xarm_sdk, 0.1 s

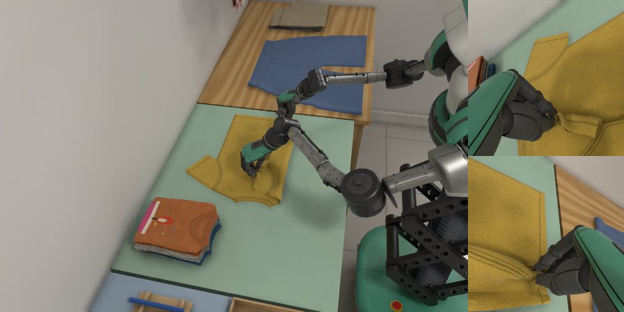R 575 -233 35, 0 0 -100, 92 -39 0, 0, tips 13 37 126, 23 51 126, 1 51 126, -13 47 122, -28 48 109. L 636 64 46, -1 -1 -100, -99 -14 1, 0, tips 13 -40 124, 22 -50 126, 3 -50 125, -12 -47 122, -28 -49 109. Base. Camera 397 1057 1067, 21 -70 -68, -97 -24 -6
right.set_servo_cartesian([575.4, -232.5, 35.2, 179.9, -0.3, 66.8])
right.set_gripper_position(0)
right.move_thumb(13.3, 37.4, 125.6)
right.move_index(23.0, 51.5, 126.0)
right.move_middle(1.2, 51.1, 126.4)
right.move_ring(-12.5, 47.1, 122.1)
right.move_little(-27.7, 48.5, 109.4)
left.set_servo_cartesian([635.8, 63.9, 46.3, 179.5, -0.2, -81.7])
left.set_gripper_position(0)
left.move_thumb(13.1, -40.0, 124.1)
left.move_index(21.7, -50.1, 125.6)
left.move_middle(3.1, -49.7, 124.8)
left.move_ring(-12.4, -47.2, 121.9)
left.move_little(-27.6, -49.0, 109.4)
base.move(0.0, 0.0, 0.0)

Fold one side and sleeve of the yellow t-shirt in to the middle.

right.set_servo_cartesian([576.3, -233.5, 30.4, 179.7, -0.1, 57.9])
right.set_gripper_position(3)
right.move_thumb(18.4, 72.9, 108.9)
right.move_index(19.4, 34.1, 117.8)
right.move_middle(4.6, 39.6, 120.4)
right.move_ring(-12.5, 46.8, 122.0)
right.move_little(-27.6, 48.4, 109.4)
left.set_servo_cartesian([637.4, 64.2, 33.2, 179.8, -0.2, -79.4])
left.move_thumb(18.6, -70.3, 109.2)
left.move_index(18.5, -32.7, 117.4)
left.move_middle(5.0, -42.6, 121.2)
left.move_ring(-12.4, -47.7, 121.9)
left.move_little(-27.9, -48.5, 109.3)
base.move(0.1, -0.2, 0.0)
